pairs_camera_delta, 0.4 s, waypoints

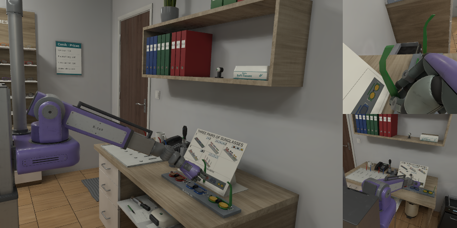R 169 324 1357, 62 58 53, 54 18 -82, 1, tips 15 38 122, 24 54 121, 6 55 123, -8 28 65, -16 31 56. Base. Camera 618, 4 -99 -15

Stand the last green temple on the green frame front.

position x=-15 y=+21 z=-73 rotation rx=+0.1 ry=-0.4 rz=-0.2 grip=-1 thumb thumb_x=+1 thumb_y=+11 thumb_z=-4 index index_x=-1 index_y=-6 index_z=-2 middle middle_x=+0 middle_y=-5 middle_z=-2 ring ring_x=+0 ring_y=+0 ring_z=-1 little little_x=+1 little_y=+0 little_z=+1 | base forward=+0 left=+0 turn_left=+0.0
